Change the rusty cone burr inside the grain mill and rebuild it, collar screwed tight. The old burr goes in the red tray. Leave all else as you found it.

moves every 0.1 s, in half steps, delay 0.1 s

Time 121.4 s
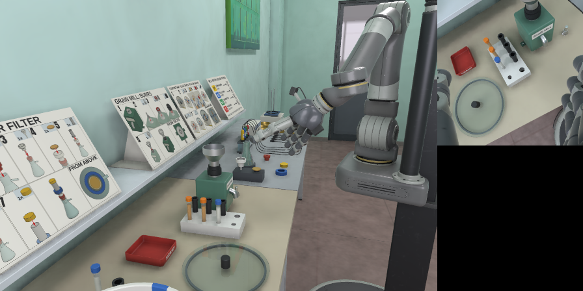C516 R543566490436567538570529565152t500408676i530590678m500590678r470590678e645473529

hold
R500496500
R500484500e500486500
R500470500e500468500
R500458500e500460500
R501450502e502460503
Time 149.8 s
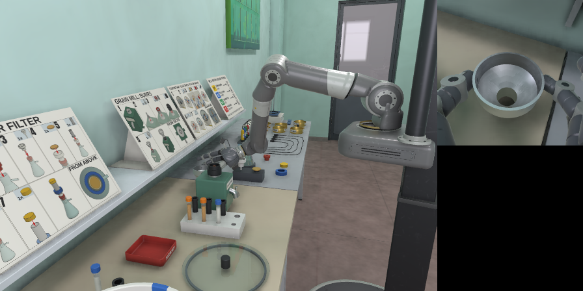C516 R481629598409541490489500599082t500444676i530595676m500550678r470595676e555515558

R501506502
R503506501
hold
R500502500
Rt500511499m500484498e496504491
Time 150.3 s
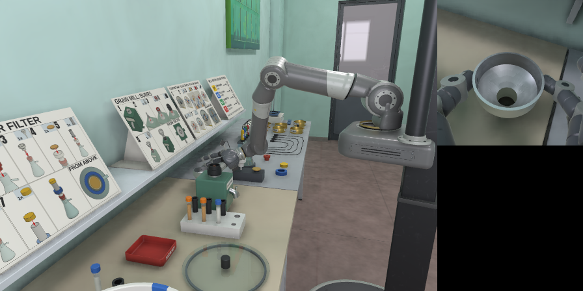C516 R481631599409541490489500599082t500444676i530595676m500550678r470595676e555517559

Rt500504500m500495500
Rt500499500m500501500
Rt500498500m500502500
Rt500497501m500503500
Rt500496501m500504500
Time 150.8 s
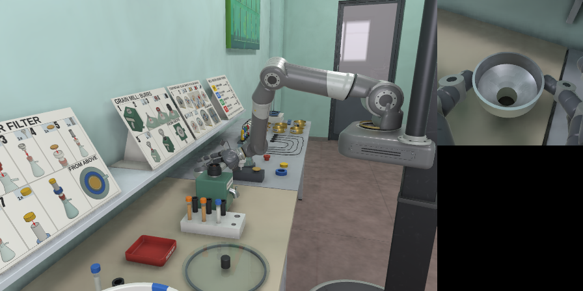C516 R481631599409541490489500599087t500442676i530595676m500552678r470595676e554517558

Rt500488501i500515492m500513500r500514492
Rt500487500i500520489m500512500r500517491
Rt500490499i500520488m500509500r500517490
Rt500496499i500515489r500515490
Rt500501499i500511491r500513490
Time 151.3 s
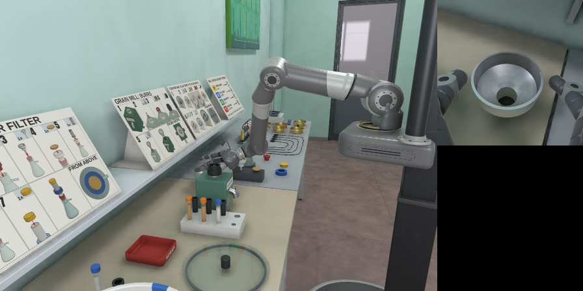C516 R481631599409541490489500599112t500429676i530615665m500565678r470612667e554517558

Rt500504500r500510492
Ri500504496
Ri500502498
Rt500501500
Rr500501499
hold
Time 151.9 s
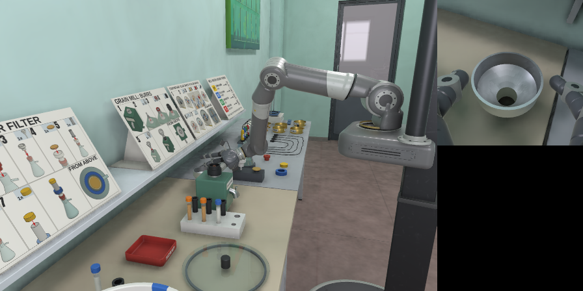C516 R481631599409541490489500599110t500432676i530624657m500565678r470624657e554517558

hold
R516488499499504498500
R531476499498508497500
R537460495497508495500
R538446489493510493500
R533436481477522484500
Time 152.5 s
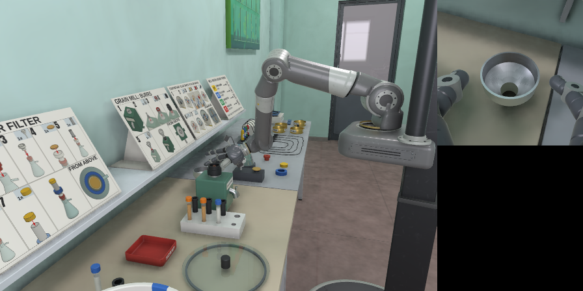C516 R488625598410543494495503600110t500432676i530624657m500565678r470624657e556510556

R529432471462534475500
R522434469458540473500
R515442468460540471500m500499500
R512452468462540472500t500509500m500491500
R510456467466540474500t500512500m500488500
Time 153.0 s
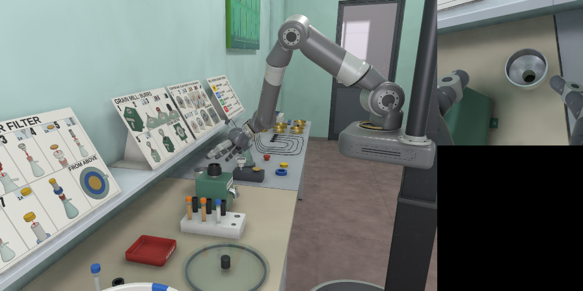C516 R495608590422562504532534589109t500432676i530624657m500565678r470624657e568481544

R507458467469540475500m500488500
R507462467471544478500t500507500m500495500
R504466466472546480500t500505500m500495500e561448513
R503468465472550483500t500505500m500496500e559456531
R502468467472554487500t500497500m500496500e551466534
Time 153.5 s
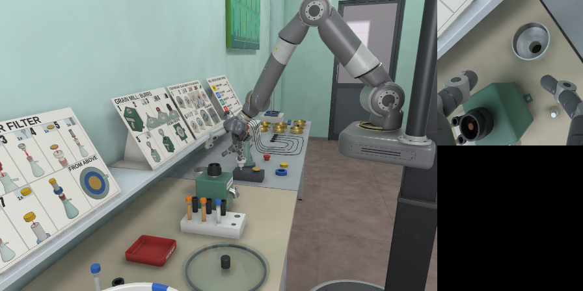C516 R497598581440579512571545554084t500444676i530624657m500552678r470624657e585464540

R504472462470556491500t500500499e542478527
R502474460470560494500t500502500m500496500e531484518
R501478461471562495500t500512499i500496504m500484498r500495504e516490502
R499482462471564495500t500505500i500501500m500501500r500501500e504496492
R496486462473566496500t500502500m500504500r500501499e501500497
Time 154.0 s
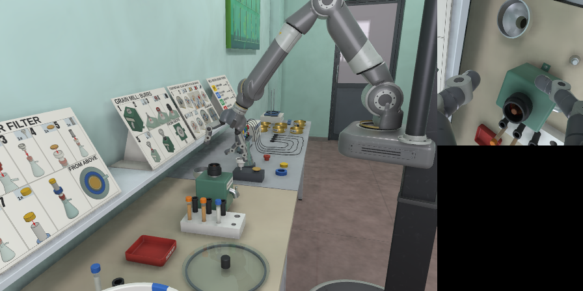C516 R499591570455587519588547492068t500450676i530623658m500541677r470622659e594457545

R497490463475568495500e495504503
R496492469476570497500e489508509
R495496467476570497500e484514520
R494500468476572497500e478520529
R490502471475576495500e474526534
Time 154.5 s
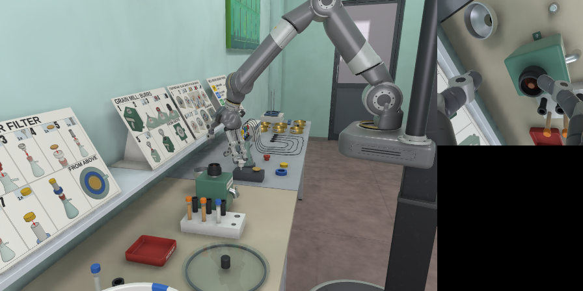C516 R499589560472593522561535429074t500450676i530623658m500548678r470624657e593459546

R490506473475576495500e471532540
R490510473475578495500e470538549
R487516477475580495500e468544553
R488522482475582495500e465550556
R487530484477584494500e466554551
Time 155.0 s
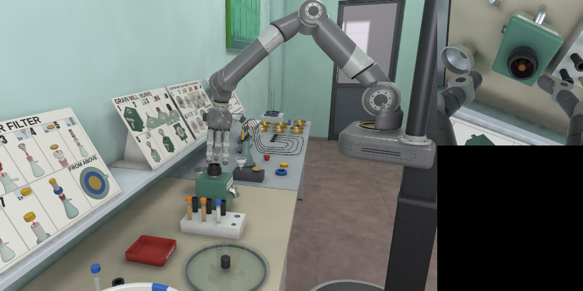C516 R496592553491599513493512401075t500450676i530623658m500548678r470624657e585468557

R488536489478584493500e467548529
R490538492484572494500e472538516
R494538494491554497500e479532516
R499536498494530499500
R500532500t500503500m500497500
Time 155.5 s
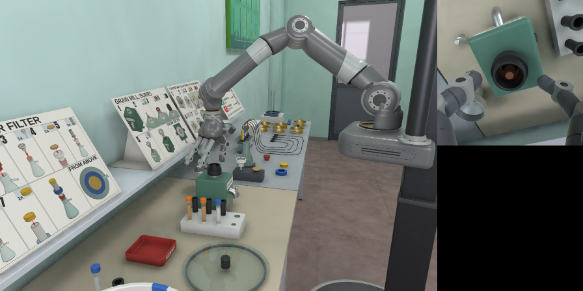C516 R494602550500600501433501425075t500450676i530623658m500548678r470625657e577480566

R500526500t500505500m500495500
R500522500
R500518500t500505500m500495500
R500512500t500505500m500495500
R500506500t500505500m500495500
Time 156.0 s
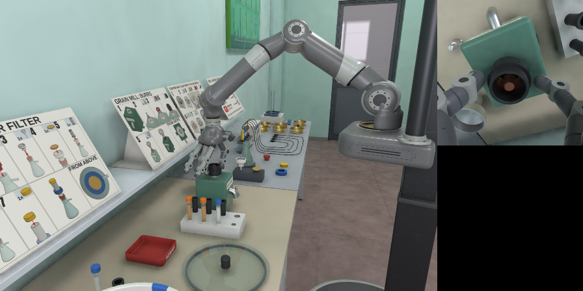C516 R494609550500600500433500426064t500455676i530623658m500542678r470625657e574484567

Rt500505500m500495500
Rt500505500m500495500
R500500500t500500499m500495500
Rt500501500m500499500
Rt500508498i500499500m500490498r500498503
Rt500516497i500496503m500479495r500495504
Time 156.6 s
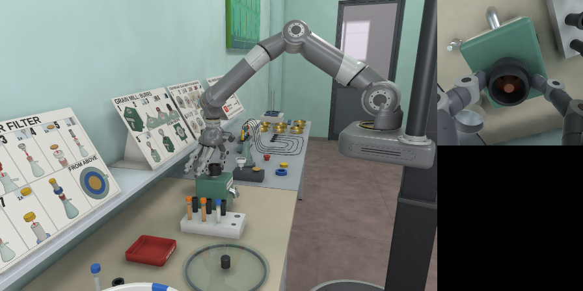C516 R494609550500600500433500426055t500458676i530623658m500537678r470624657e574484567

Rt500522495i500493506m500471491r500493506
R500500500500496500500i500494505r500492506
R502500499500460500500t500522495i500495504m500471491r500492506
R502500499500418500500i500495503r500492506
R502500499500400500500t500521495i500496503r500492505
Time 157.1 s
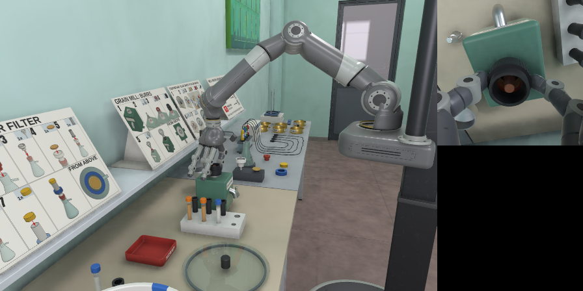C516 R494609550500600500443500418051t500461676i530613667m500535678r470615664e574485568

R502500499500396500500i500497502r500492505e506528546
R502500499500396500500i500495503r500492505
R502500499500398500500i500498501r500492505
R502500499500398500500i500498501r500492504e506536539
R501500502500396500500i500497502r500492504
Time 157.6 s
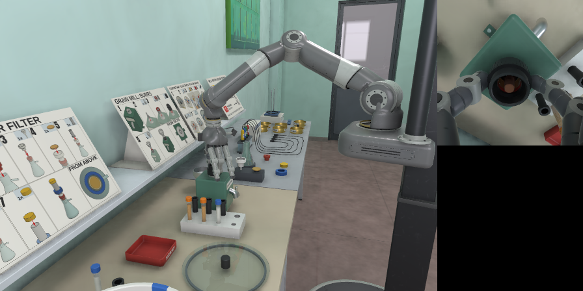C516 R494609550500600500547500412051t500461676i530606671m500535678r470602673e575492580

R501500502500398500500
R501500502501398502500e505540537
R501500502501396502500
R501500502500396500500i500501499r500498501
R501500502500398500500e504546528
